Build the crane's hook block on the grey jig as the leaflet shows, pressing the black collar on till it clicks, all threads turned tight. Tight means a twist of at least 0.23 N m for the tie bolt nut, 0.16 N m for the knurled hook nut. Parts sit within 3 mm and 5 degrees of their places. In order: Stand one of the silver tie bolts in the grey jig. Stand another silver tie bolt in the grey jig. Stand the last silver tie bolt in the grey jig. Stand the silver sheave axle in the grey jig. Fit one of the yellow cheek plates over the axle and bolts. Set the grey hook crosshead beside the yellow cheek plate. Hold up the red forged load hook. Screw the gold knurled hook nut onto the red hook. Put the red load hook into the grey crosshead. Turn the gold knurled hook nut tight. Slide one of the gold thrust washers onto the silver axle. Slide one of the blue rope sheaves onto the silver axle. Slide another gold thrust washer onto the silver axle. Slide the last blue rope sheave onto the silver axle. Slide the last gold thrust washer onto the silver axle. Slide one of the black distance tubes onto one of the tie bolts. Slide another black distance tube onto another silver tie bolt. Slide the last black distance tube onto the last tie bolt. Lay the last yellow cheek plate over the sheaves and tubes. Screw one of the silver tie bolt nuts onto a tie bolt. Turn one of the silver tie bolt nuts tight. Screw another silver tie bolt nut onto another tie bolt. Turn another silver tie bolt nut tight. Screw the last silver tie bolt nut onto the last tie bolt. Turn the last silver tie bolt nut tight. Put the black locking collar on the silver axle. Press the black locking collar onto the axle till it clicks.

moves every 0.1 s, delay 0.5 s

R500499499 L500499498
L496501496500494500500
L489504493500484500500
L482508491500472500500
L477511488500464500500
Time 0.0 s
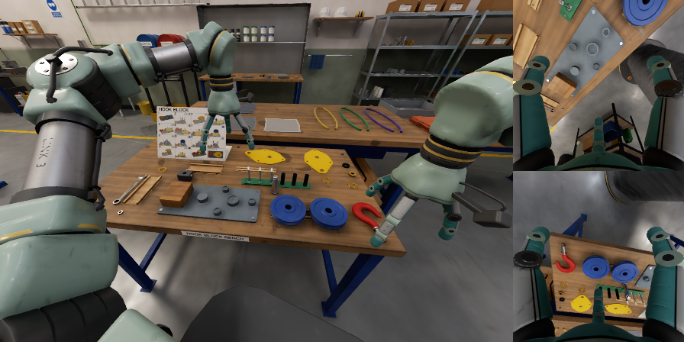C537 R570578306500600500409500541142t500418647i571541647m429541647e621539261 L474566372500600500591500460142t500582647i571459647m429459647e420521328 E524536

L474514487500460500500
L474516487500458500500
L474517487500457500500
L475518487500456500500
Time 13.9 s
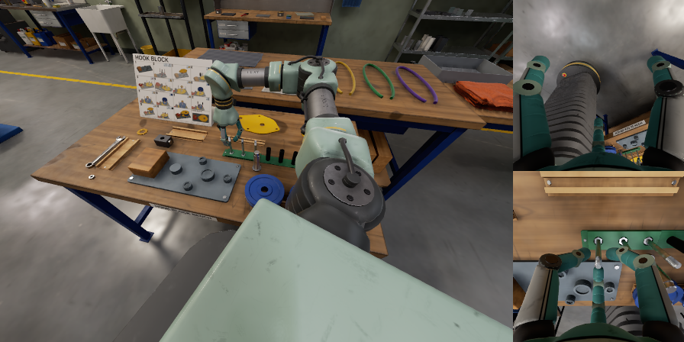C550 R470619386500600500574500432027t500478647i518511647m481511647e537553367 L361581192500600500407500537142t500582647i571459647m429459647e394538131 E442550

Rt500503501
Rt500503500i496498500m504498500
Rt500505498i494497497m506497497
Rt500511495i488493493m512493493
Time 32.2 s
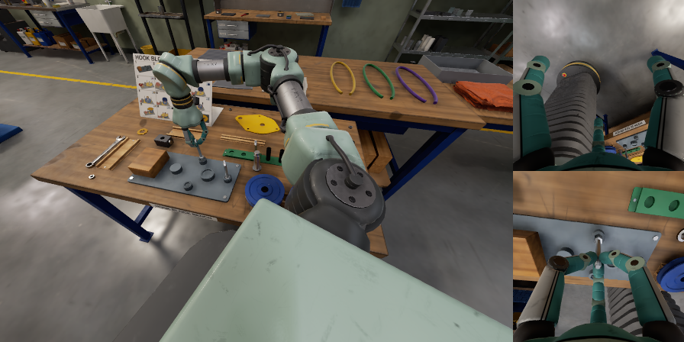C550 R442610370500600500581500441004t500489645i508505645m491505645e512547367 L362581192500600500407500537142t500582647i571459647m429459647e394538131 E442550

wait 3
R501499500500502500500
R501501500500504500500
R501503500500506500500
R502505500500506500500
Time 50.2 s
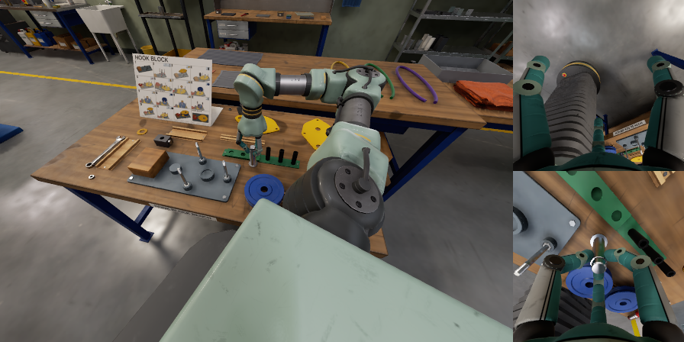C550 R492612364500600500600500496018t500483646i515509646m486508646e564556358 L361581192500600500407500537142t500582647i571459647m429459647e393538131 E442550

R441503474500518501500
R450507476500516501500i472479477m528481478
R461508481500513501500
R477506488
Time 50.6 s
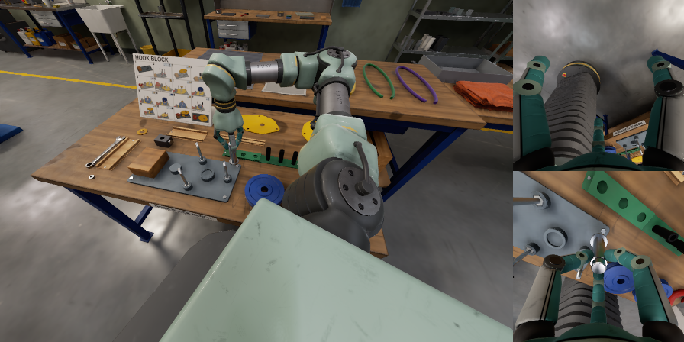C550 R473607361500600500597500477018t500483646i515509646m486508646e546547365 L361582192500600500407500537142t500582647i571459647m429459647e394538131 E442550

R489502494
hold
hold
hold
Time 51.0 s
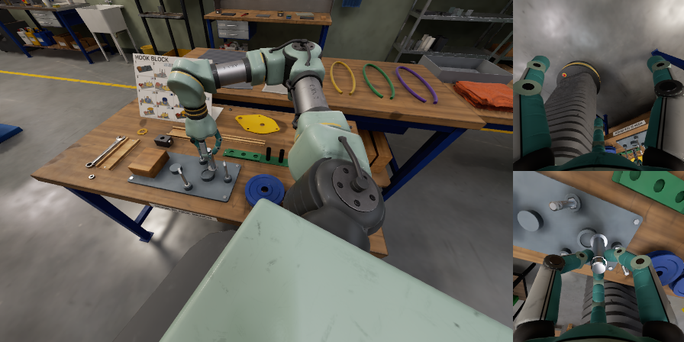C550 R455609354500600500591500459018t500483646i515509646m486508646e526544367 L361581192500600500407500537142t500582647i571459647m429459647e394538131 E442550

hold
hold
hold
R502498500
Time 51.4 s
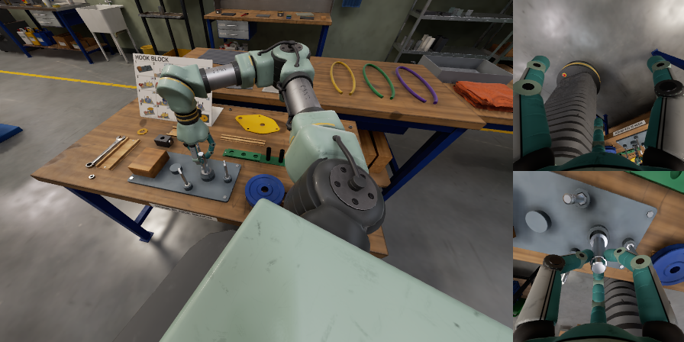C550 R450610351500600500589500454018t500483646i515509646m486508646e519545367 L362581192500600500407500537142t500582647i571459647m429459647e394538131 E442550

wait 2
R501499500501500501500
R501500500502500501500
R501503500
R501505499502500501500
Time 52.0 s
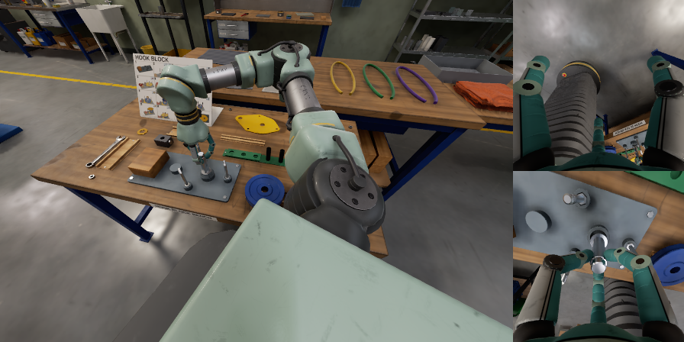C550 R450610352500600499589500454018t500483646i515509646m486508646e519545367 L361581192500600500407500537142t500582647i571459647m429459647e394538131 E442550

R501508499
R501509499
Rm527481478
hold
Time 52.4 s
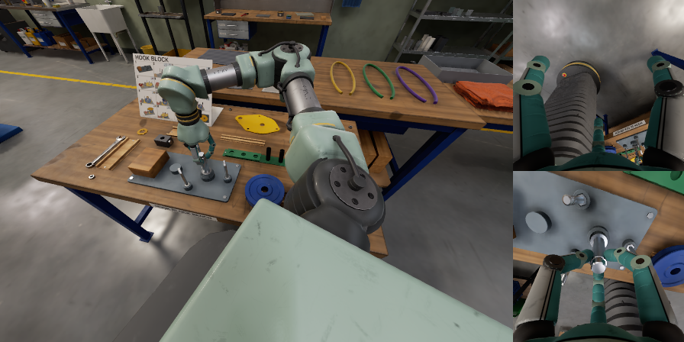C550 R450611352499600501589501454018t500483646i515509646m486508646e519545367 L361581192500600500407500537142t500582647i571459647m429459647e394538131 E442550

R501500500
hold
hold
Rt500514493i485488490m515489491
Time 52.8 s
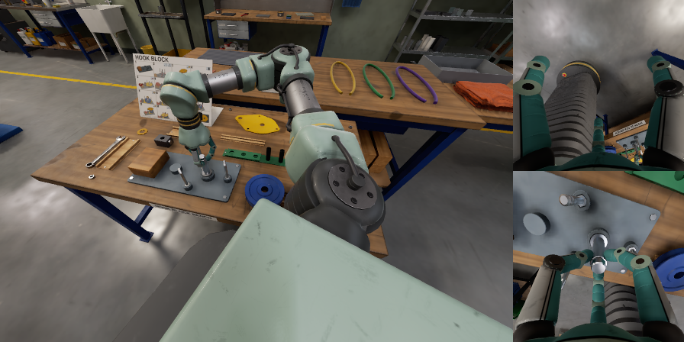C550 R450614352499600502589502454018t500483646i515509646m486508646e519547368 L361581192500600500407500537142t500582647i571459647m429459647e394538131 E442550

Rt500501500i499500500m501500500
Rt500499500i501501500m499501500
R501500500t500498500i502501500m498501500
Rt500497499i503501499m497501499
Rt500493500i507504500m493504500
Rt500491500i507504500m491505500
Rt500494500m493504501
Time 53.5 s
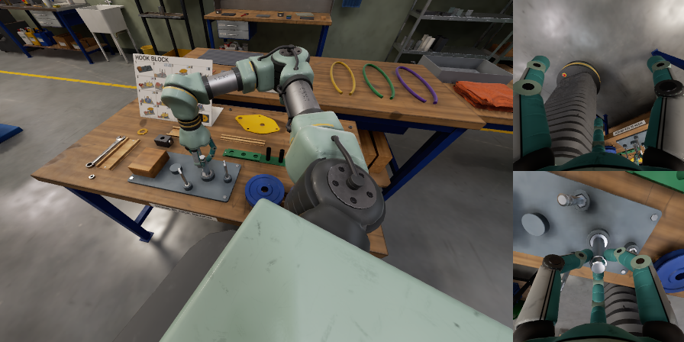C550 R450614352498600502589502454021t500481647i516510647m485509646e519547368 L361581192500600500407500537142t500582647i571459647m429459647e394538131 E442550

Rt500497500
Rm499501500
R501493499
R501484499
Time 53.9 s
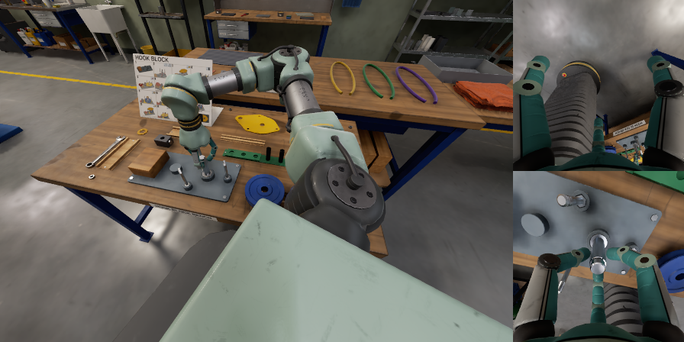C550 R450615352499600502589502454032t500476647i521512646m480511646e519547368 L361581192500600500407500537142t500582647i571459647m429459647e394538131 E442550

R501473499
R501464500
R501462500
R501464500
R501473499
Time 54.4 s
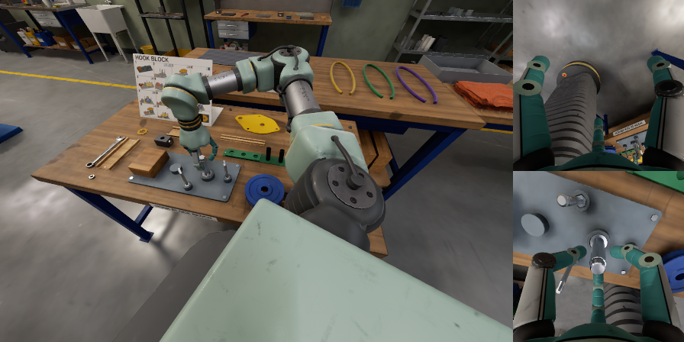C550 R450615352499600502589502454041t500471647i525514646m475514646e519547368 L361581192500600500407500537142t500582647i571459647m429459647e394538131 E442550

R501483500
hold
hold
hold
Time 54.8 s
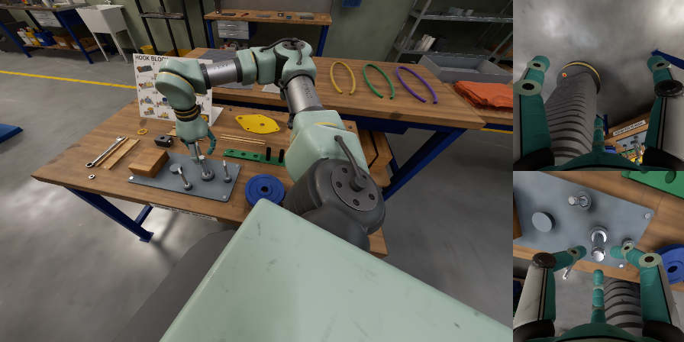C550 R450605352498600502589502454041t500471647i525514646m475514646e520543367 L361581192500600500407500537142t500582647i571459647m429459647e394538131 E442550

hold
B502500500
R501499499 B510501500
B521502500
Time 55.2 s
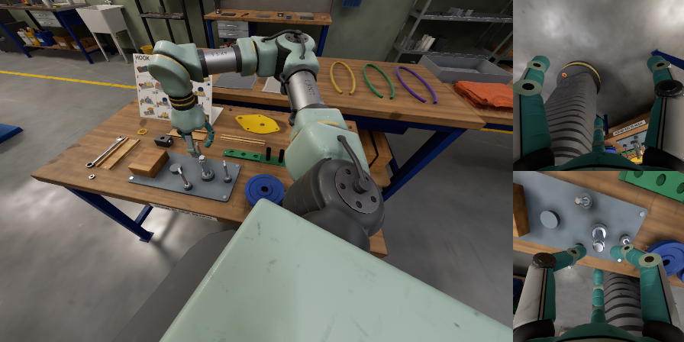C550 R450599352498600502589502454041t500471647i525514646m475514646e520540367 L361581192500600500407500537142t500582647i571459647m429459647e394538131 E442550

B532503500
B541504500
B549505500
B553505500
B555505500
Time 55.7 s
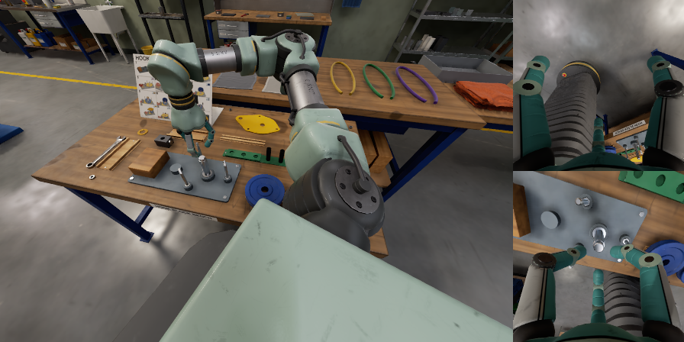C550 R450598352498600502589503454041t500471647i525514646m475514646e519540367 L361581192499600500407499537142t500582647i571459647m429459647e393538132 E442550

B554505500
B551505500
B545504500
B537503500
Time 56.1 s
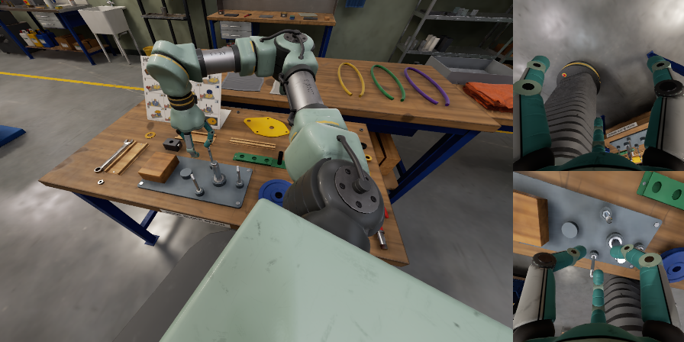C550 R449599352499600502589502454041t500471647i525514646m475514646e519540367 L361582192500600500407500537142t500582647i571459647m429459647e393538132 E442550

B528502500
B517501500
hold
hold
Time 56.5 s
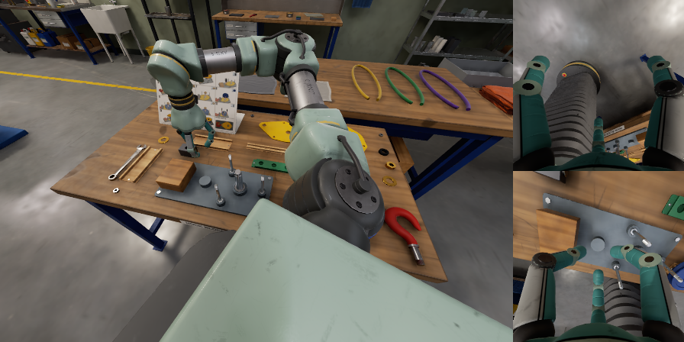C550 R450599352499600502589502454041t500471647i525514646m475514646e520540366 L362582192500600500407500537142t500582647i571459647m429459647e395538131 E442550

hold
hold
hold
hold
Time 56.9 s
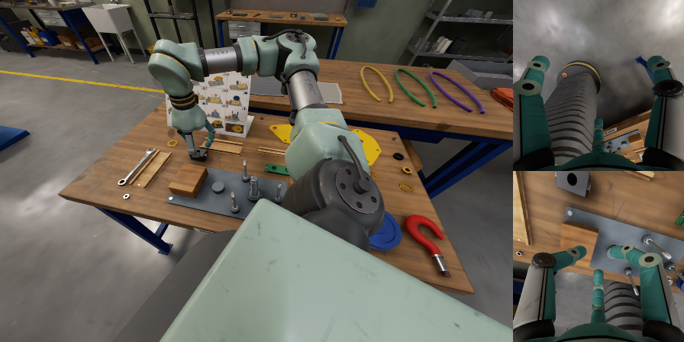C550 R451599351499600502589502454041t500471647i525514646m475514646e522540366 L362582192500600500407500537142t500582647i571459647m429459647e396538130 E442550

hold
hold
hold
R512501509500504500500t500493500i506504500m494504500
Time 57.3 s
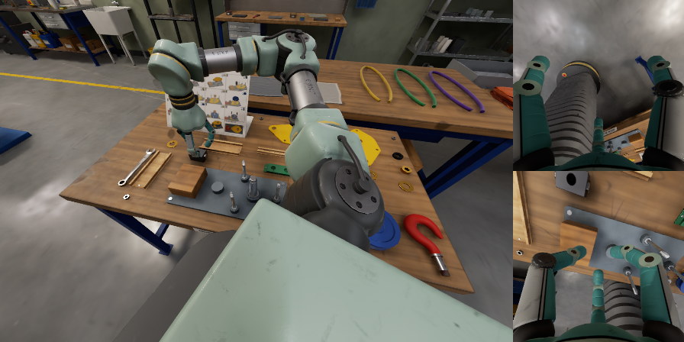C550 R450598352498600502589503454041t500471647i525514646m475514646e519540367 L361581192499600500407499537142t500582647i571459647m429459647e393538131 E442550

R521505520500507500500t500485500i514508500m487508500 L501499500
R534509535500512500500t500478500i520511500m481511500
R541512545500515500500t500476500i522512500m479512500
R546514552500518500500
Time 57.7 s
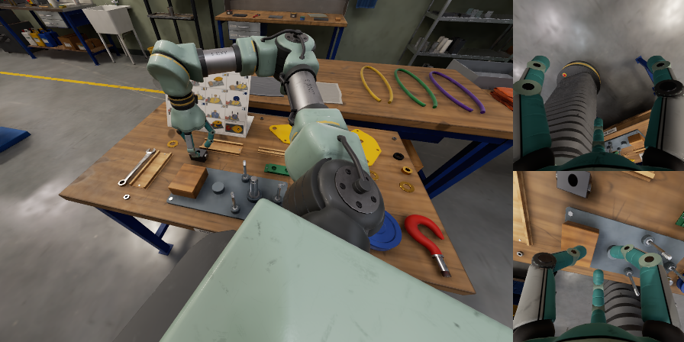C550 R450599352499600502589502454041t500471647i525514646m475514646e520540367 L361582192500600500407500537142t500582647i571459647m429459647e394538131 E442550

R546516555499519500500
R546517556500519500500i503502500
R546518556500519500500
R546518555500519500500
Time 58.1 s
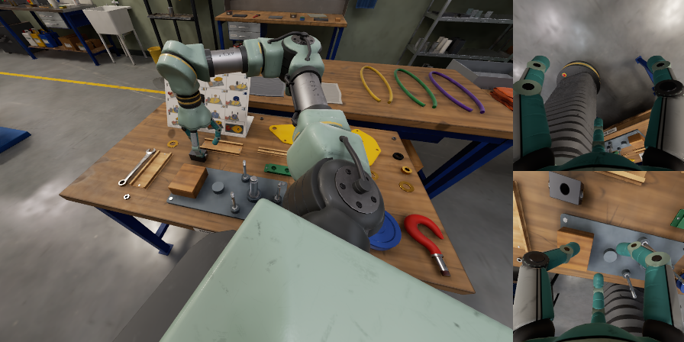C550 R455600357499600502586502449068t500457647i536521647m464521647e525542367 L361582192500600500407500537142t500582647i571459647m429459647e394538131 E442550

R548518554500519499500
R549518552500519499500
R551518550500518499500
R554518548500518500500
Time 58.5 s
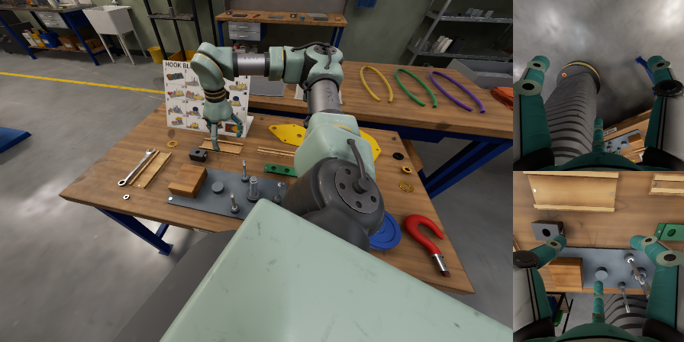C550 R468605373499600501574502433102t500441647i551529647m449529647e539547366 L361581192500600500407500537142t500582647i571459647m429459647e394538131 E442550

R556519545500519500500
R558518542501519500500
R560519539500519500500
R561518537500519500500
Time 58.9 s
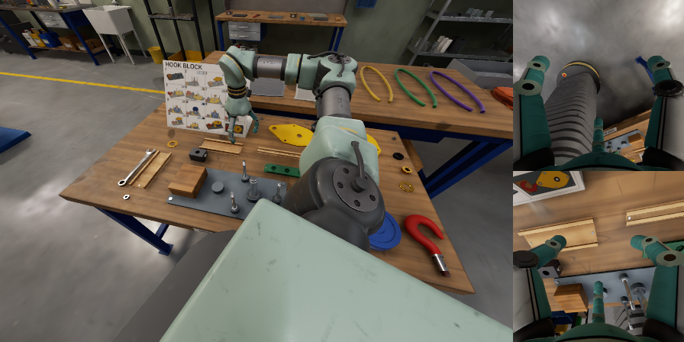C550 R483611391500600501559501419102t500440647i552530647m449529646e549551364 L361581192500600500407500537142t500582647i571459647m429459647e394538131 E442550

R562519534500519500500
R562518532501518500500
R561518530501517500500
R552515526501515500500
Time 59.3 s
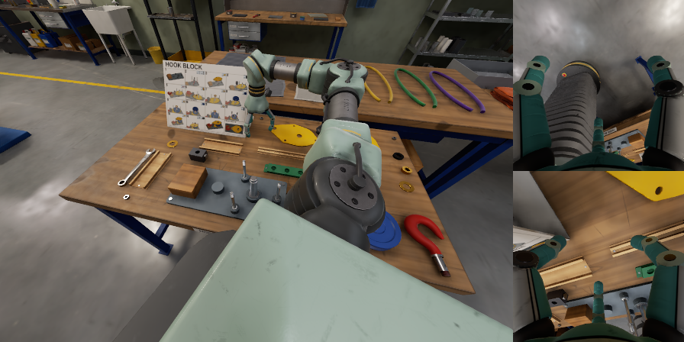C550 R500618406500600500541500409102t500440647i552530647m449529646e555554362 L361581192500600500407500537142t500582647i571459647m429459647e394538131 E442550

R542512522500513500500
R525507514
R513503507
R504500502501501499500
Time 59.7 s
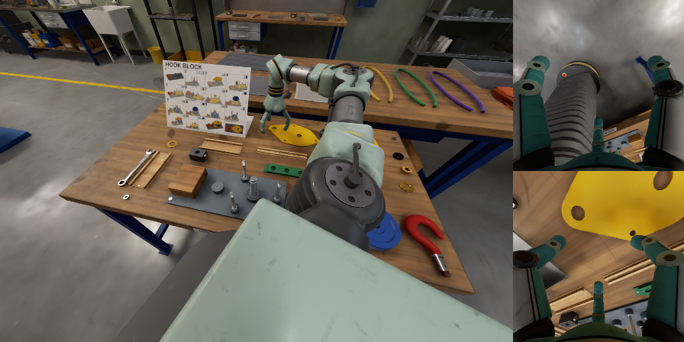C550 R518624417500600500522500402102t500440647i552530647m449529646e559556360 L361581192500600500407500537142t500582647i571459647m429459647e394538131 E442550

hold
hold
hold
R500505498t500499500i501501500m498501500
